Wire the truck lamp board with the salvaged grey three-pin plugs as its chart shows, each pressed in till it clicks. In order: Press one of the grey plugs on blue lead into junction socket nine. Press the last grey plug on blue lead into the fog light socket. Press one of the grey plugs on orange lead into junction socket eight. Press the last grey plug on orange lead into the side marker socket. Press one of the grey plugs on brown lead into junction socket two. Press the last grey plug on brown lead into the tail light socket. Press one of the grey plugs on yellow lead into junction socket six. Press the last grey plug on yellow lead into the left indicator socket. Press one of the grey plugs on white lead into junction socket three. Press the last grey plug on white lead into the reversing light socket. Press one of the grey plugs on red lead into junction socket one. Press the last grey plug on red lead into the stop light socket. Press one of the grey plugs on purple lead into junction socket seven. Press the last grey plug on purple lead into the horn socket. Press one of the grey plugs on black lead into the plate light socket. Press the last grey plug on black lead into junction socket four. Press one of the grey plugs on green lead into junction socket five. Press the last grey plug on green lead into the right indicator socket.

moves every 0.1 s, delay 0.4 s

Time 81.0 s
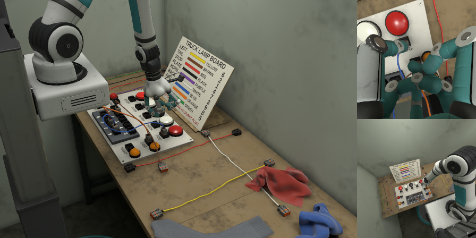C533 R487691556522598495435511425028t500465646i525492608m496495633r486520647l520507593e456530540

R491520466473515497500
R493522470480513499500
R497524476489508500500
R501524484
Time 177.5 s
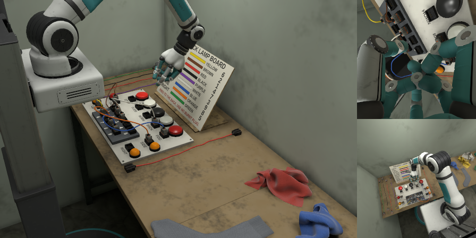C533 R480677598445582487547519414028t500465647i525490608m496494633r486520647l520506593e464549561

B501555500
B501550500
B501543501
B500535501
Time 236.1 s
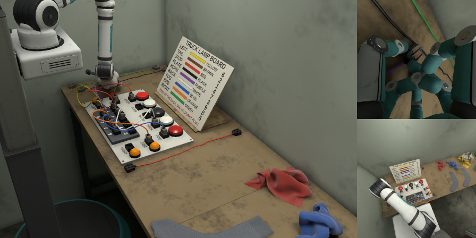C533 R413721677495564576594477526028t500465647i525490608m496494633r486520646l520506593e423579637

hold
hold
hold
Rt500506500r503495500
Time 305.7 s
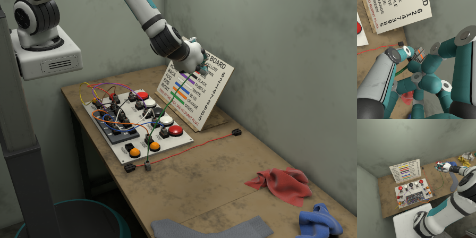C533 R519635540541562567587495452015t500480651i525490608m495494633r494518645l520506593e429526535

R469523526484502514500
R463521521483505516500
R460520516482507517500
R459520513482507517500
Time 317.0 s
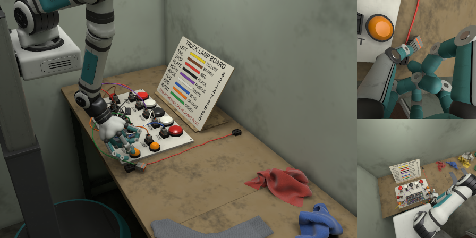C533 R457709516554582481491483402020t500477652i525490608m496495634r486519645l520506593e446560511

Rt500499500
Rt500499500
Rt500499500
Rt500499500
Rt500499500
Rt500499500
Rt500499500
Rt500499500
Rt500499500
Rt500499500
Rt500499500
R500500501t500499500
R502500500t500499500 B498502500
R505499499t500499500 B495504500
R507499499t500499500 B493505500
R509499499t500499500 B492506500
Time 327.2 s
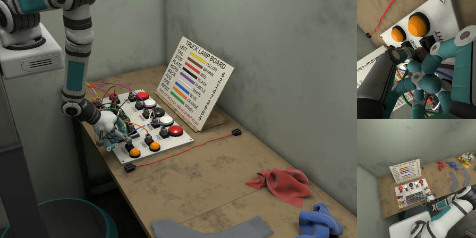C533 R451709540565572524451515586015t500482650i525490608m496495634r493520645l520506593e429565510

R499503501
R500502501498500503500
R500502501497500506500
R500502501496500507500
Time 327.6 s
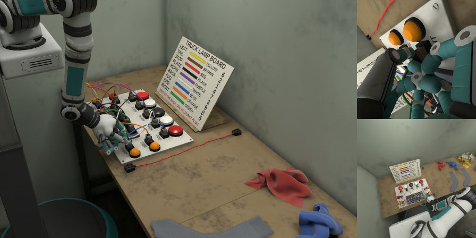C533 R450713540566572524452515587015t500482650i525490608m496495634r493520645l520506593e429569508

R500502501497500507500
R500503500500500507500
R500504499503500505500
R499506501498501500500
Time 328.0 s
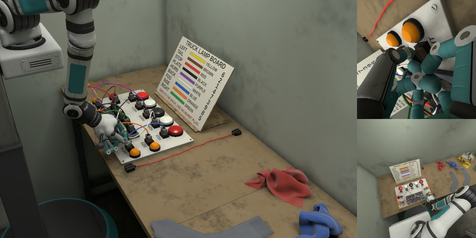C533 R451713540561576521451516586015t500482650i525490608m496495634r492520645l520506593e431566512

R498508503493501497500
R499508502499500501500
R501509499507500505500
R500510500501501502500
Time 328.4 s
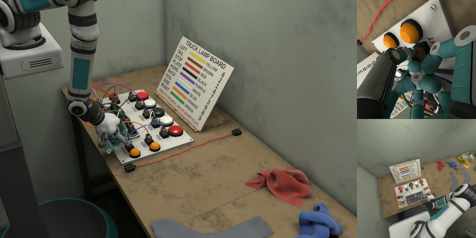C533 R451713540558579520451514586015t500483650i525490608m496495634r491520645l520506593e432564515

R499510502493501498500m503501502
R501510501499500501500m505502503
R502510498508500506500m507503505
R501509499501501503500m509505508
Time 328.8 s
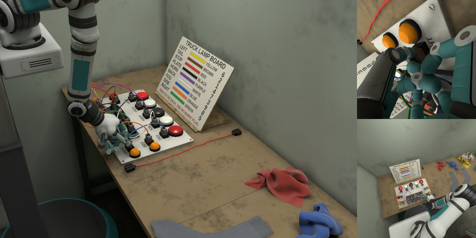C533 R451714540558579522451513586017t500482650i525490608m494494632r489519645l520506593e432565514

R500509503491501497500m510507510
R500509503495501499500
R501509500502500504500m502503504
R502508498503500504500m503506507
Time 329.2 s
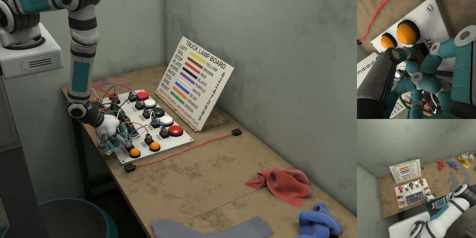C533 R451715540558579523450512586017t500482650i525490608m494493630r488519645l520506593e432566513

Rm504507508
Rm505509509
Rm506510510
R501507500m508512511
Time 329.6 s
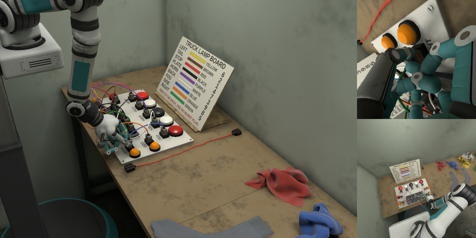C533 R450715540559578519451517585018t500482650i525490608m494492630r486518645l520506593e434567515

R501504500
R501500500
R501500500
hold
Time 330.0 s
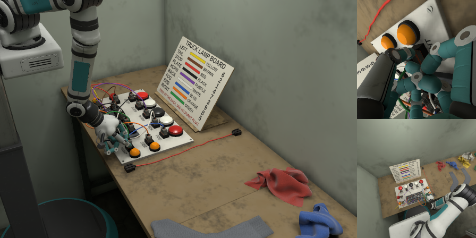C533 R450715540559578519451516586018t500482650i525490608m494492630r486519645l520506593e433567514

hold
Rt500490499m501501504r498496502
Rt500489499r497493502
Rt500488499r498490501
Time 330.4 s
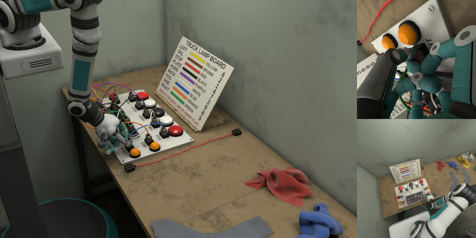C533 R451714540558579519451515586016t500483650i525490608m495494631r488520645l520506593e433566515

Rt500486499
Rt500487498m500500499r502496498
Rt500490499r505502497
Rt500496500m500500498r506510499
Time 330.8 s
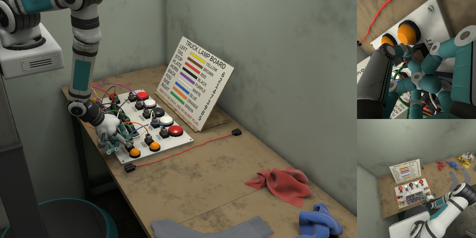C533 R451715540558579519451515586021t500473649i525490608m496495635r484515648l520506593e433566515

Rr506514499
Rr505514499
Rt500502500r500503500
Rt500505500r496495501
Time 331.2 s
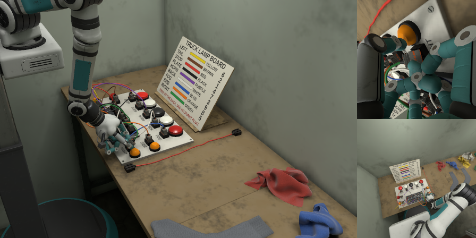C533 R451715540558579519451515586028t500460647i525490608m496495634r486514646l520506593e433566515

Rt500507499r495492501
Rt500506499
R499498502500501501500t500504499
R498495502500501502500r500496500
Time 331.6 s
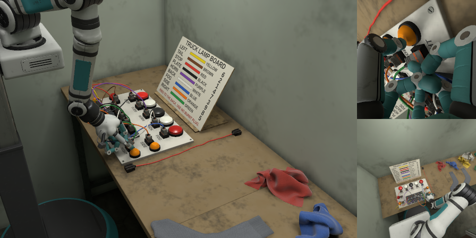C533 R451715540558579519451515586033t500461648i525490608m496495633r491526646l520506593e433566515

R498494503499501503500r500498500
R499494503499502503500
R499496502t500501500
R499498501r500501500
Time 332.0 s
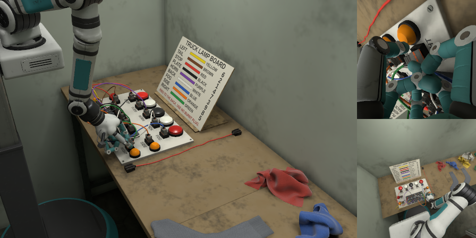C533 R451714540557580519451515586025t500468647i525490608m496495633r487519647l520506593e434566516

hold
hold
Rt500512501r505494500
Rt500514501r510487491
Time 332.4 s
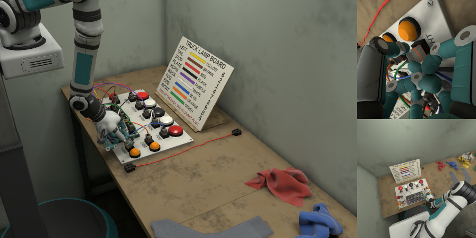C533 R450712541555582517453514587024t500469647i525490608m496495633r487517647l520506593e434562519

Rt500516499r510487491
Rt500520493r510488492
Rt500521490r506493496
Rt500520490m500500501r505494496
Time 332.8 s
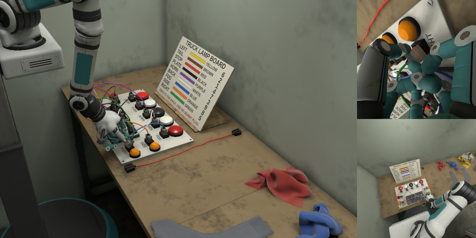C533 R450712541555582517452514587015t500478648i525490608m496495633r488514647l520506593e434562519

Rt500516491
Rt500514491
Rt500512492
hold
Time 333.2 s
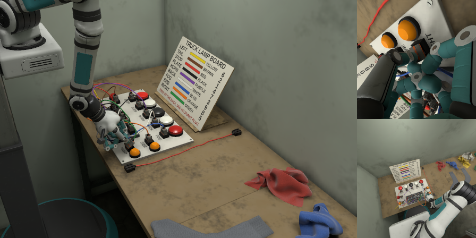C533 R450712541555582517452514587000t500492645i525490608m494496632r495507642l520506593e434562519

hold
Rt500486503r494508503
Rr493509504
Rt500486503r492510504
Rt500486502r493508503
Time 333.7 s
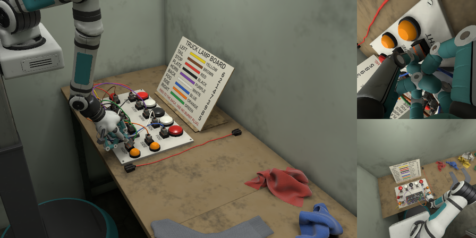C533 R450712541555582517452514587000t500494645i525490608m493496632r495508642l520506593e434562519

Rt500486501r496505502
Rt500486501
Rt500489500
Rt500495499
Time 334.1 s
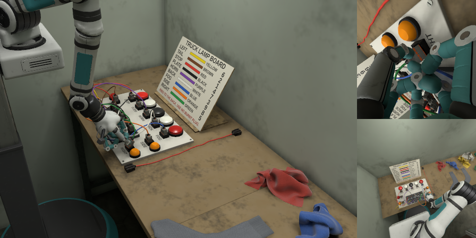C533 R450713541555582517452514587016t500479648i525490608m496494633r489516645l520506593e434562519

Rt500499498
Rt500503498
Rt500505497
Rt500506496
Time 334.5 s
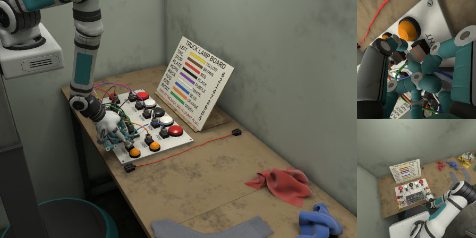C533 R450713541555582517452514587030t500462649i525490608m496494633r486519647l520506593e434562519

R500499500500499502500t500503498
R501498500499494506500t500500501
R502497500497489511500t500498502
R503496499496487512500t500497502
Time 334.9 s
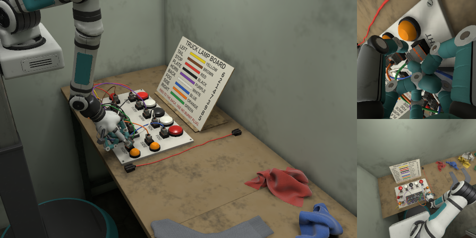C533 R450713541555582517452514587027t500467646i525490608m496494633r486519647l520506593e434562519

R503497500496486512500
R502497500497487512500
R503497499497488512500
R502497499497489511500
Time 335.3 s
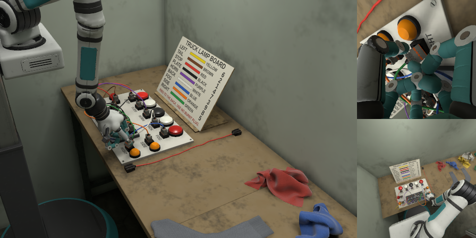C533 R451712541543588520442510581026t500467646i525490608m496494633r486519647l520506593e433557522

R502497500497490509500
R502498500498492507500
R501499500498493506500
R500499501499494506500
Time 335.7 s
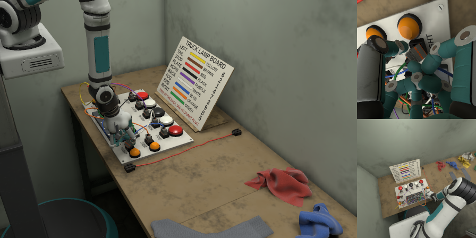C533 R452711541523595522426502567028t500466647i525490608m496494633r486519647l520506593e433551528

R500499501499495505500
R500499500498495505500
R500499500498494505500
R501499501499494505500
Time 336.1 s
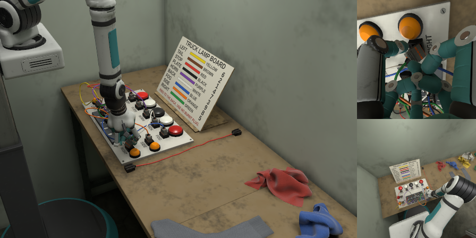C533 R452711541509597521418495557028t500466647i525490608m496494633r486519647l520506593e434549533

R500499501499495505500
R500499500498494506500
R500499500498493507500
R501501501
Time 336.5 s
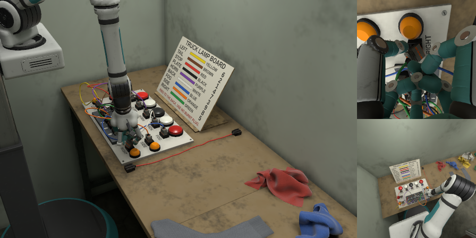C533 R453711541501598519415491551028t500466647i525490608m496494633r486519647l520506593e434549535

R500503502
R499504502
R499505502
hold
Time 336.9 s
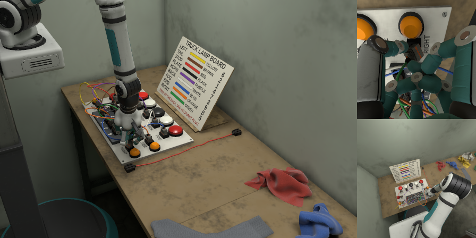C533 R453710541491598516411484544028t500466647i525490608m496494633r486519647l520506593e436550538

hold
hold
hold
hold
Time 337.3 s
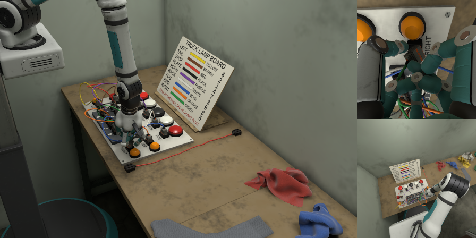C533 R453713542490598517411484544028t500466647i525490608m496494633r486520647l520506593e437552538

R500500502
R500501503
R500501502499499500500
R499500501
R499500501500500500500
Rm501501501
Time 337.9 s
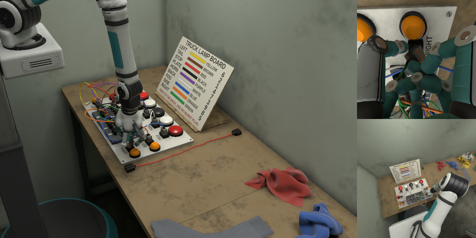C533 R453713542490598517412484544028t500466647i525490608m496494633r486520647l520506593e438552539

R499499500
Rt500508500m502502502r505493500
Rt500511503m502502503r507490497
Rt500513501r510486491
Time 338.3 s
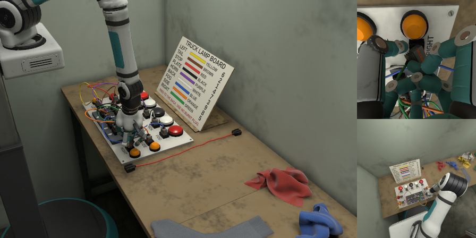C533 R454713543490598516411484543028t500466647i525490608m495494633r486520647l520506593e438552539

Rt500517497r510486491
Rt500521493m501503503r509486490
Rt500521493m500504503r507485490
Rt500523492m499505503
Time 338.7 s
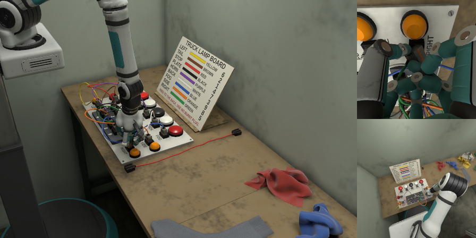C533 R454713542490598516411484543018t500473649i525490608m496494633r490514646l520506593e438552539

Rt500523491m498504503r506483490
Rt500521490m498503502r506482489
Rm500501501
hold
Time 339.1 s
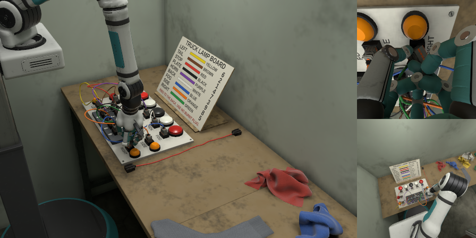C533 R454713542490598516411484543015t500477651i525490608m496495634r493515645l520506593e438552539

hold
R497497501m502498498
R497494501m504496497
R497494500502503497500m503497498
R497495499503505493500m501500500
R497495498503505492500m499501501
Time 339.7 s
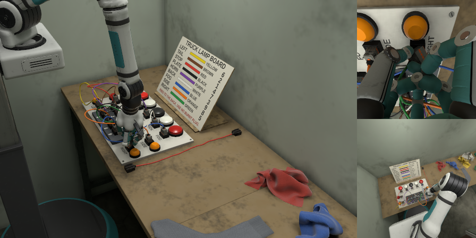C533 R454713542490598516411484543015t500478651i525490608m494496634r493516645l520506593e438552539

R497496498502505493500
R497498499502505494500
R498498499502505495500
R498498500503504494500
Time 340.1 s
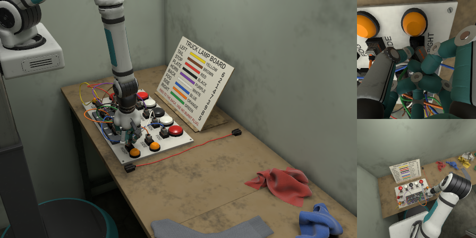C533 R453710542499598520413489548015t500479651i525490608m497494632r493517645l520506593e435549537

R498499499503504494500
R497500499502504494500
R497500499502505494500
R497500500503506492500
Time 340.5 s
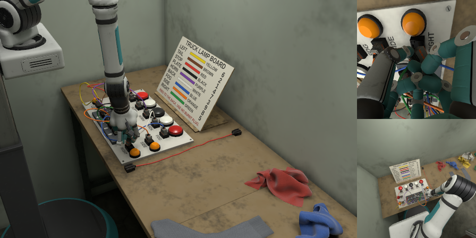C533 R453710542507597522416494553015t500479651i525490608m496494633r493517645l520506593e434548535

R496500499504508489500
R495500498505510487500
R495501498505511486500
R495502499505511485500
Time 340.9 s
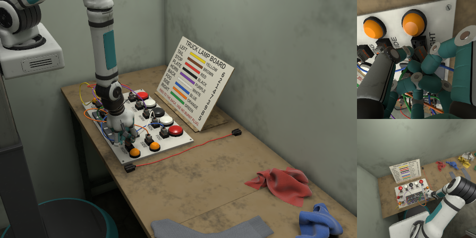C533 R452710542518595525419500559015t500479651i525490608m496494633r493517645l520506593e433549531

R495502500505511485500
R495502500505510486500
R496502500505509487500
R495502501505510487500
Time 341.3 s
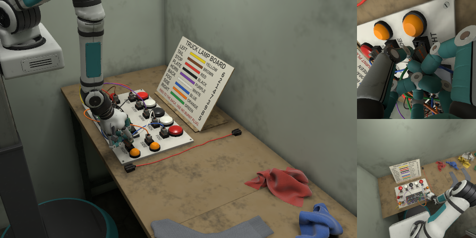C533 R451710541540588527430510571015t500479651i525490608m496494633r493517645l520506593e431553523

R495502501505510487500
R497501501503506491500
hold
hold
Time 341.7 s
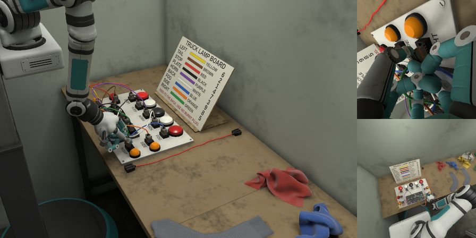C533 R450711541561575525445517582015t500479651i525490608m496494633r493517645l520506593e430563512

hold
hold
R499500501
hold
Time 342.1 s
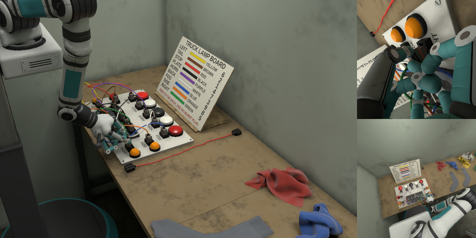C533 R450711541570568523453520586015t500479651i525490608m496494633r493517645l520506593e429572506

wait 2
R501500500503499499500
R502501498506497499500
R500502498504498499500
hold
R500501501
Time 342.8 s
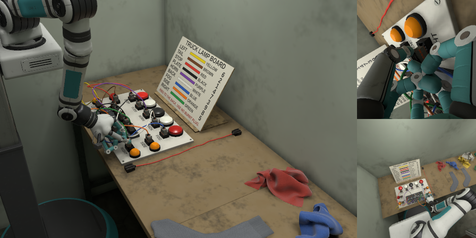C533 R450712541570568524453519586015t500479651i525490608m496494633r493517645l520506593e429572506

R500502501
R499503500
R499503500
hold
